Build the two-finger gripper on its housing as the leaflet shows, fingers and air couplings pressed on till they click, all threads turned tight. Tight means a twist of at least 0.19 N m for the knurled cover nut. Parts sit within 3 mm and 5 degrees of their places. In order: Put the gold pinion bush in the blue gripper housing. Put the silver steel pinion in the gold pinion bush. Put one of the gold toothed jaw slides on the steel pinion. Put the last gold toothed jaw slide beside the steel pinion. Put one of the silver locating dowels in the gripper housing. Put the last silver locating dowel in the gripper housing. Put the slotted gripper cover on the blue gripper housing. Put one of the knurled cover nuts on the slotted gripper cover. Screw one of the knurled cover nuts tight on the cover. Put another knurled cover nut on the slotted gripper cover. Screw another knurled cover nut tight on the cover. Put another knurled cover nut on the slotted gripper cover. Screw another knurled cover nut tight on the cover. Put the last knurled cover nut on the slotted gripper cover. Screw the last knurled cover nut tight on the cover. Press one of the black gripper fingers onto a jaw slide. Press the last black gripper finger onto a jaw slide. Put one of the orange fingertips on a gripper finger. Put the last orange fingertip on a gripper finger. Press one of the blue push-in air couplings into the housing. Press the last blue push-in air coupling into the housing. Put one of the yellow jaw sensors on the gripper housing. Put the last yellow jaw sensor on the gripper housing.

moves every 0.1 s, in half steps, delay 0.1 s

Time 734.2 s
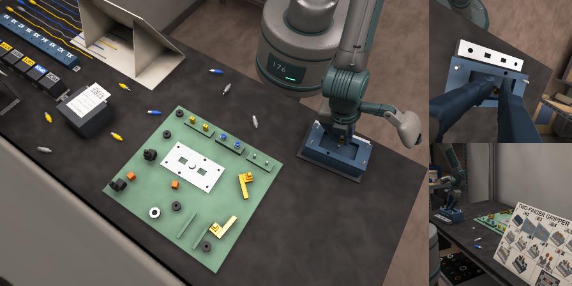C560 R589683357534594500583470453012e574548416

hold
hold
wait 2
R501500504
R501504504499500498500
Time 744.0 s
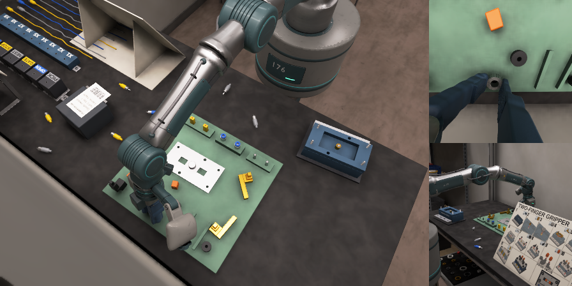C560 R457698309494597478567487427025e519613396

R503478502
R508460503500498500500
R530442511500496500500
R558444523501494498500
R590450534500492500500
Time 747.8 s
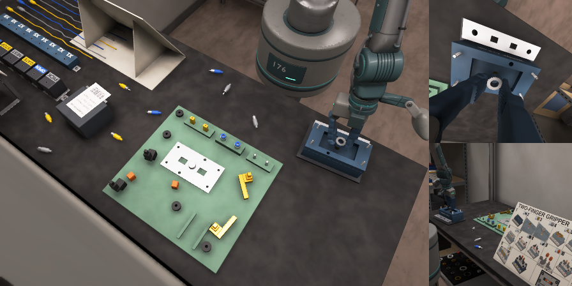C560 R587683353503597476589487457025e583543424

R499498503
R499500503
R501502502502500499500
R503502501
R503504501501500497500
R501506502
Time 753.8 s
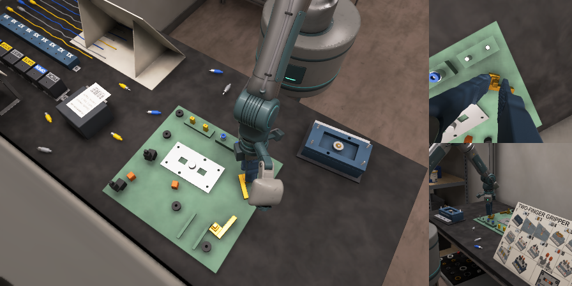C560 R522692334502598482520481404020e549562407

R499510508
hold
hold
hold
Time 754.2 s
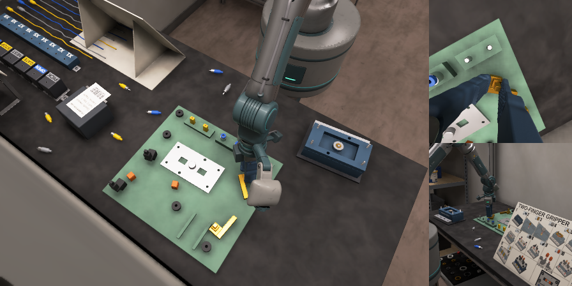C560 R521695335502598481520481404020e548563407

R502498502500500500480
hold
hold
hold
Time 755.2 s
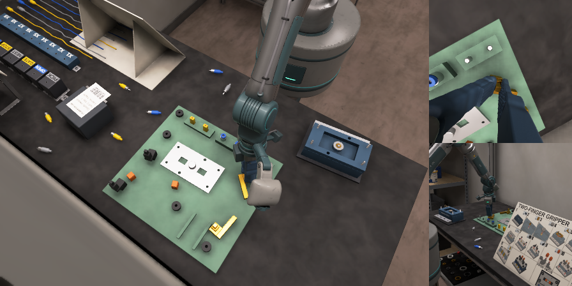C560 R521694335503598481520481404010e549562407

R532424516500474500500
R562426528502464500500
R588436539502458500500
R606452545502456501500
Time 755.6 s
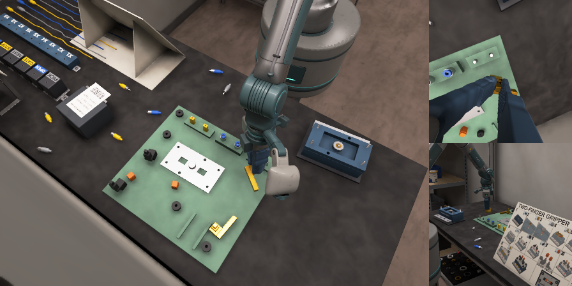C560 R528681337505598482534482408010e554554414

R612462549501456498500
R616474550502456496500
R616478550500454496500
R615482551499454497500
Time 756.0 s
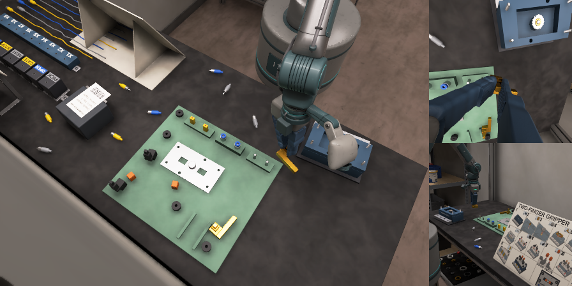C560 R550673347510598485561482423010e565545423

R614486550498456496500
R602500547498460496500
R584516539499464496500
R550532524500476497500
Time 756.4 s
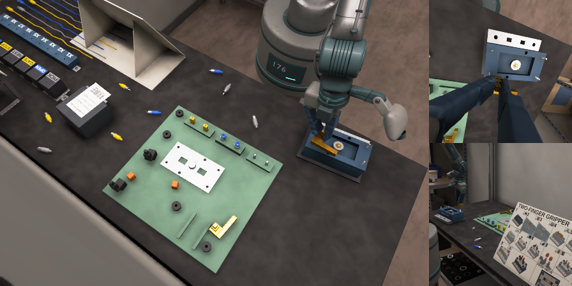C560 R573672356515598488582481445010e573540429

R520540511499488498500
R502528503
hold
R500496504500500500500
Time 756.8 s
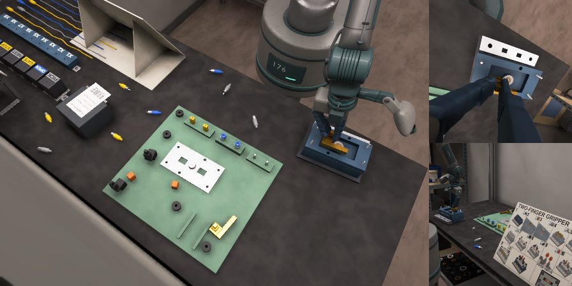C560 R579679358518598490587480455010e575542425

hold
hold
R499500503
R500504504
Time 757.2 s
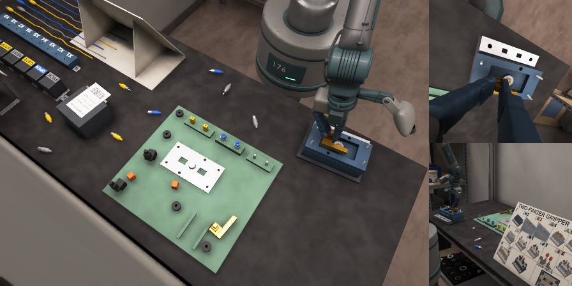C560 R580679359517598490587480455010e575542425

R500506504
R499508503
R498508501
R498508501
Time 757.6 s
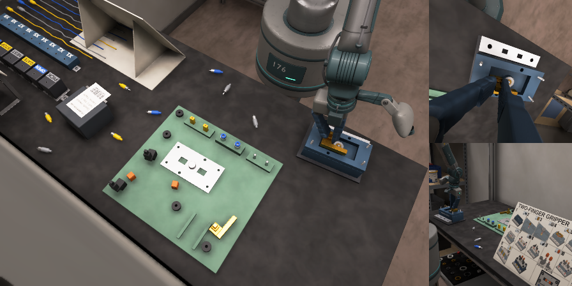C560 R580681359518598490587480455010e575543424

R499506503
R499506503
R499508503
R499508503
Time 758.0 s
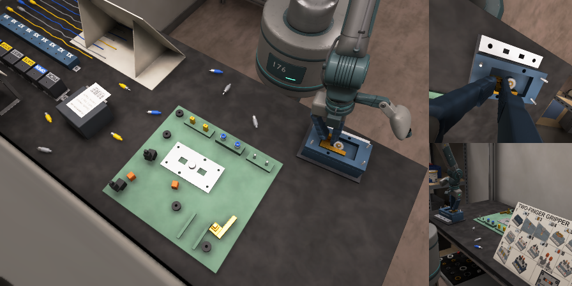C560 R580683359518598490587480455010e575544422

hold
hold
R499500503500500500510
R499500503500500500505
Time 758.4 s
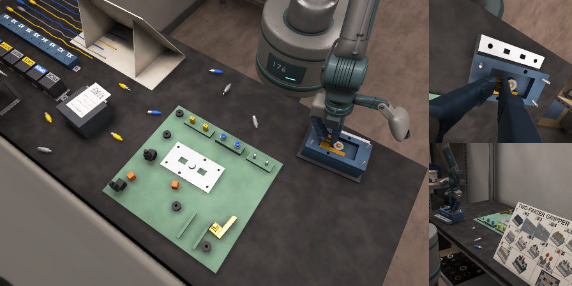C560 R580684359518598490587480455010e575545421

hold
hold
hold
R499496503
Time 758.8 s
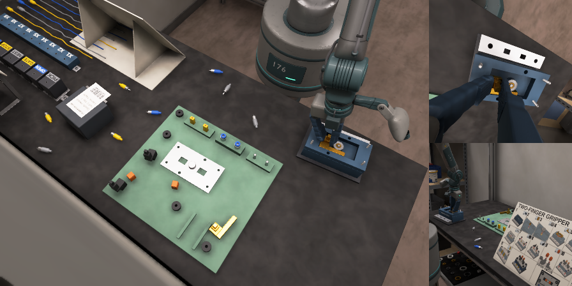C560 R580685359518598490587480455015e575545421

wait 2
R501492502
R501472502
R497450499500500500512
R477438486500502500500
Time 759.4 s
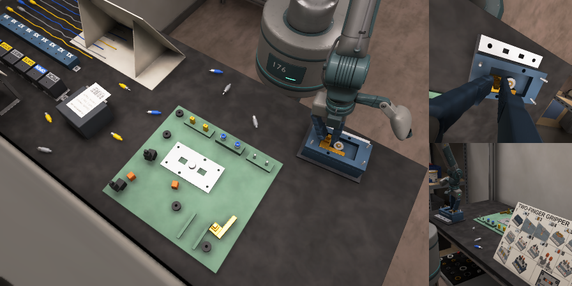C560 R580681358517598490587480455015e575544423

R451440467500504500500
R422462443500508500500
R403486431501508502500
R394504424501508502500
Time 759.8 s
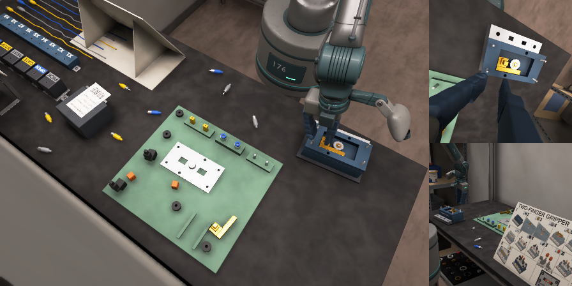C560 R568672350517598489585480452027e572542426

R392508424500510500500
R393510424500510500500
R393508425498508501500
R393508425500508503500
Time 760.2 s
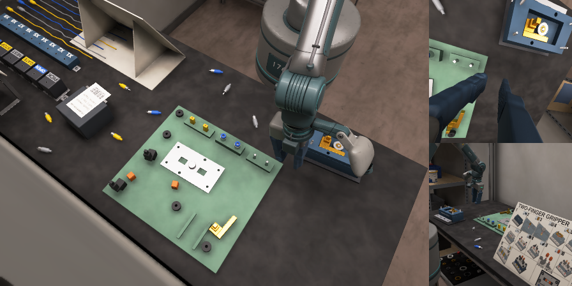C560 R546674334517598490582481446027e561551414

R394508425500510503500
R393510424498510501500
R394510422497510503500
R392510424497508503500
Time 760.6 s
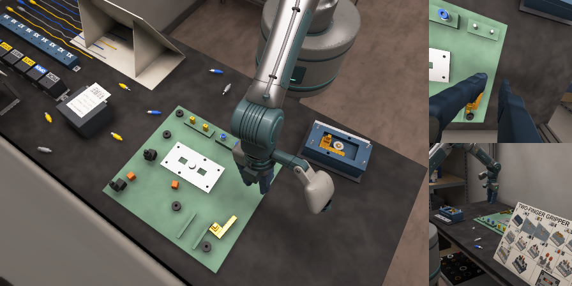C560 R524676319515598489579481441027e550565404

R397512426497508503500
R406522432499508501500
R421534442499508501500
R451544464
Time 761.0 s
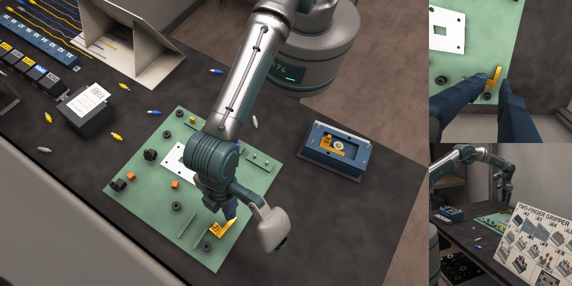C560 R504679304514598489575482437027e539586394

R479544484
R497528497497502503500
hold
R501498501
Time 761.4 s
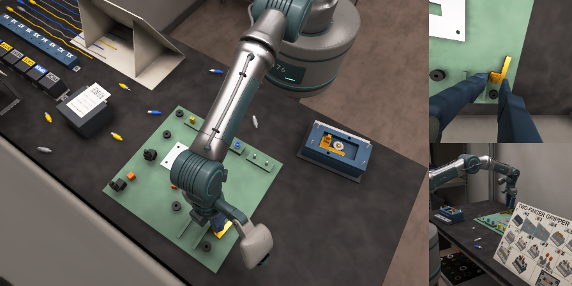C560 R499687301513598488574482435027e535600390

hold
hold
R501502501499500499494
R500508500
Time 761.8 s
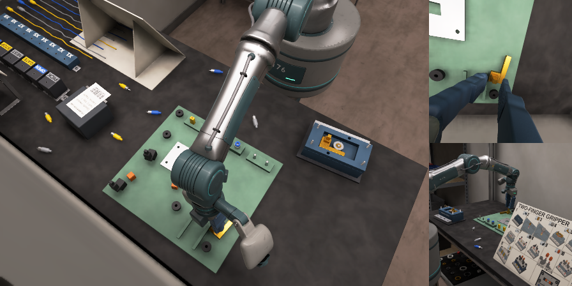C560 R499687300513598487574482435027e535600390

R499516501
R500522503
R501524504
R501522504
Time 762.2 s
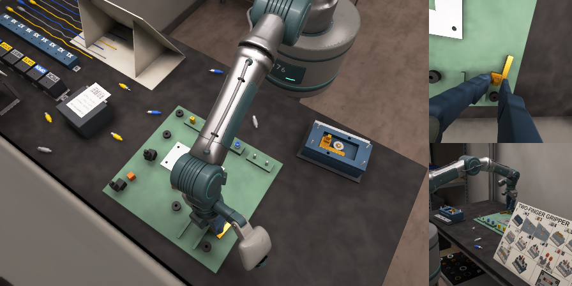C560 R498691300513598487574481435021e534602389

R500514506
R497508506
hold
hold
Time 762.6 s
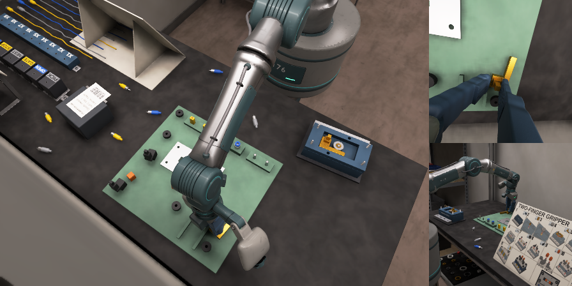C560 R498694300513598487574481435021e534603389

hold
R501498504500500500479
hold
hold
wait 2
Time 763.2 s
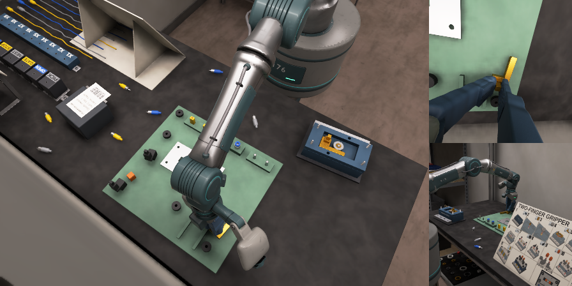C560 R498695300513598487574481435010e534604389

hold
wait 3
R501480504
R504458504500496503500
R521434512500480503500
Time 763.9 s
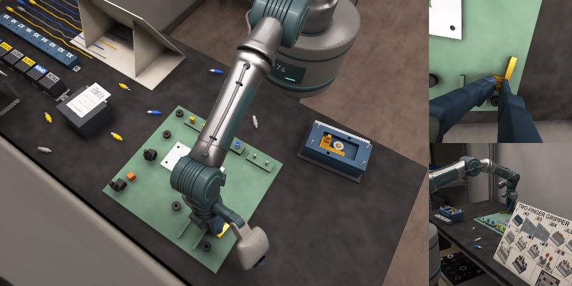C560 R498693301513598487574482435010e534603389

R542422525501464504500
R572430543503452506500
R597442556502446506500
R612460564503444505500
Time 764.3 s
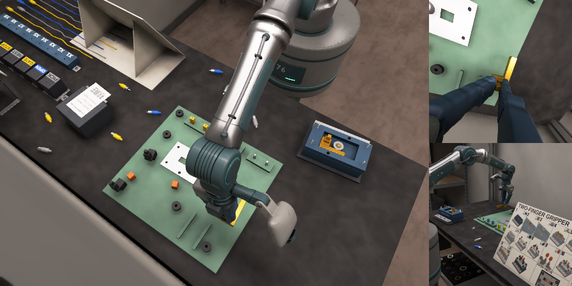C560 R508680306512599491589485457010e539588392

R614468568504442504500
R615478568505442502500
R616482568504442501500
R617486568506442499500
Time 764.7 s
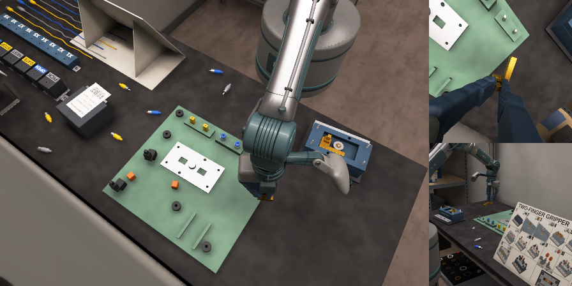C560 R532675319511599498599489496010e552569400

R617486568506440500500
R618486568506440498500
R616484567505442497500
R616486567506442495500
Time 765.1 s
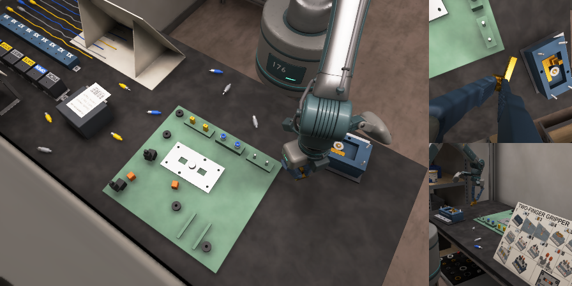C560 R556673332510599505592489537010e565557406

R615486568507442494500
R616488568505442494500
R615490566504442493500
R605504562506446492500
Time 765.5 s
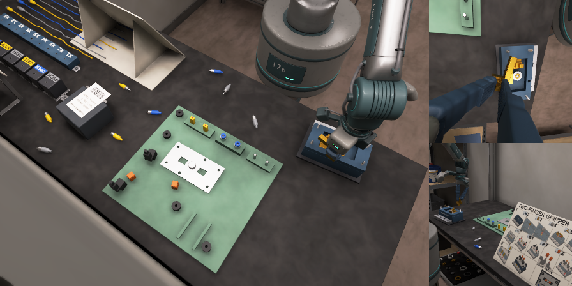C560 R579671345509599512570485570010e576550413

R589520552507454493500
R555536532505468493500
R523540515502484496500
R503528505501494497500
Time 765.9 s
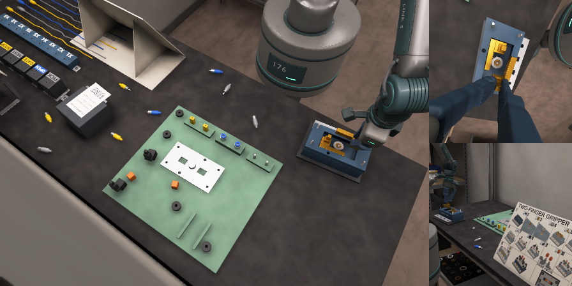C560 R594676354508598518546480587010e584549414

hold
hold
hold
hold
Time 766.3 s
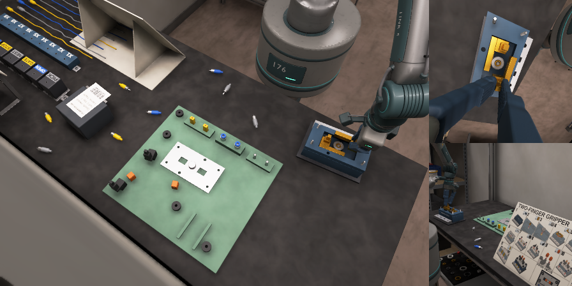C560 R595679354509598518545480587010e585551412

hold
R500500500
hold
R499502498501502497500
R499502498
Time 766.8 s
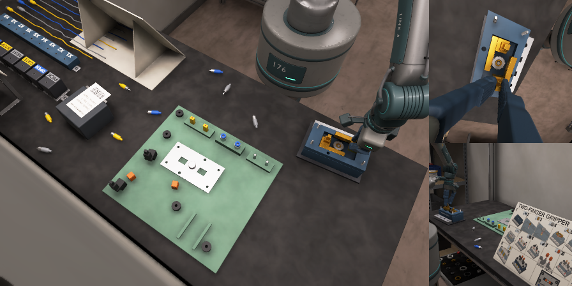C560 R595679354509598518545480587010e585551412

R498504501
R501506502
R499506503
R499508503
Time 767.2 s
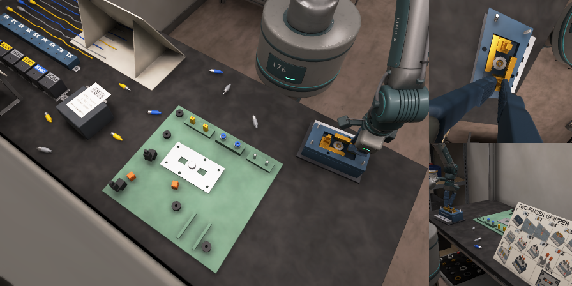C560 R595681353510598518545479587010e584552410

R499506503
R499508503
R499506503
R499506503
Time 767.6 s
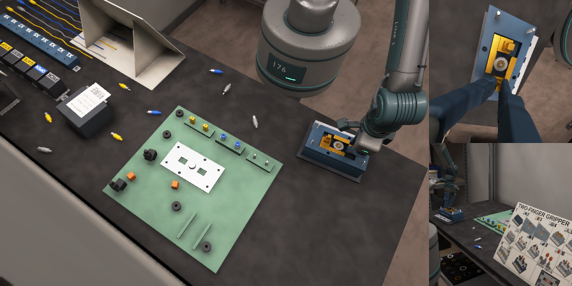C560 R595683353510598518545479587010e585553409

R499502503
hold
hold
R499500503500500500510
R499500503500500500505
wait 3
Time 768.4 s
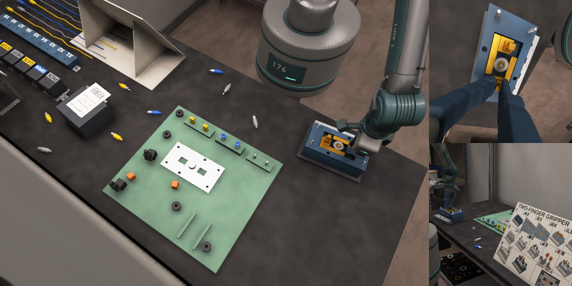C560 R595684353510598518545479587010e585554409

hold
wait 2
R499496503
R500496504
R500484504
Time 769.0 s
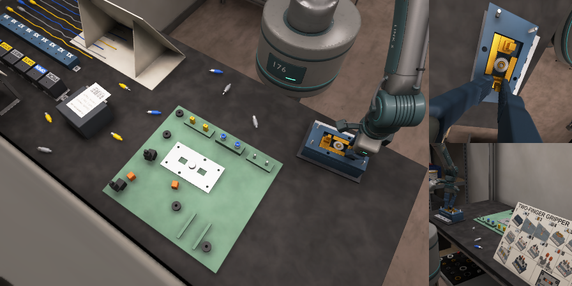C560 R595685353510598518545479587015e585554408

R500466504
R489446502498502501507
R469438500497506502500
R438446497494510506500
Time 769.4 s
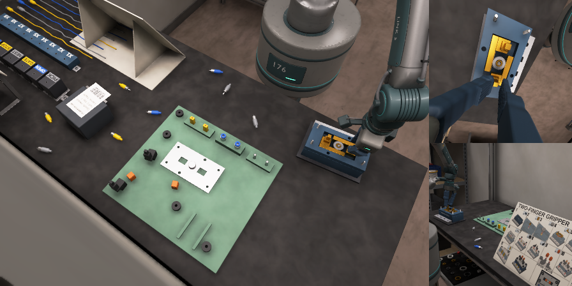C560 R594679353510598518546480587015e584551412

R406470495493516507500
R385492493493518507500
R377504492493518507500
R378510491492518509500
